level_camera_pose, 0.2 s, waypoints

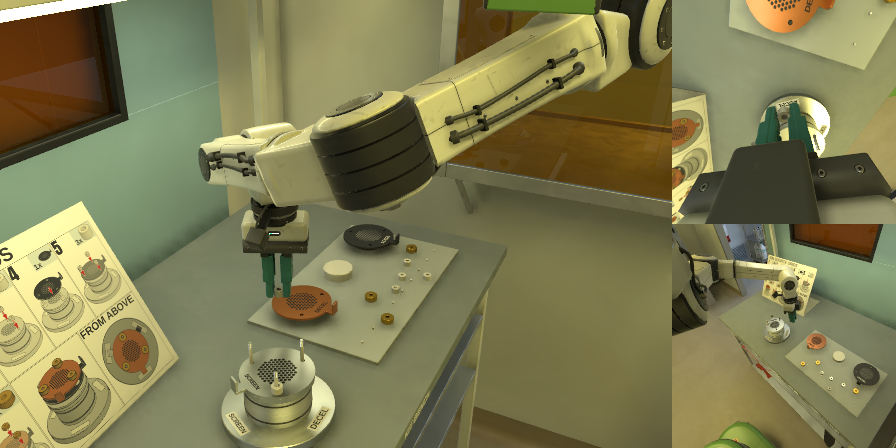R -90 541 851, 0 100 1, 100 0 -1, 15. Base. Camera 688, 0 45 89, 100 0 0
R478635463500600501600500499015 B500500500

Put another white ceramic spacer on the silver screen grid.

R470635440500600500600500499010 B500501500
